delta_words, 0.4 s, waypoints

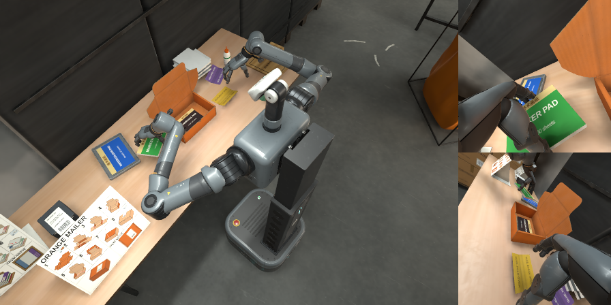R -4 1182 1164, 0 100 -1, -97 0 -26, 94, tips 16 -9 123, 29 102 125, 6 102 124, -18 102 121. L -414 1216 803, -1 100 0, 98 1 -18, 96, tips 16 13 122, 29 -104 124, 6 -104 125, -18 -104 121. Base. Camera 2237, -3 86 51, 100 4 0

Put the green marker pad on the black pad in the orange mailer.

R right 0 open 1t500500501i500500500m500500500r500500500 L right 95 down 2 away 110 cw 18 close 10t502466505i499517504m500506501r500505501 B500500500
